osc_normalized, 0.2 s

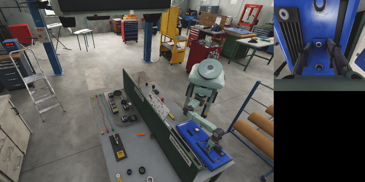R 794 185 94, 0 0 -100, 77 -64 0, 48. Base. Camera 1763 -102 1317, -72 -36 -59, -45 89 0

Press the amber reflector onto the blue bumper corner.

[0.000, 0.000, 0.000, 0.000, 0.000, 0.000, 0.13, 0.000, 0.000, 0.000]
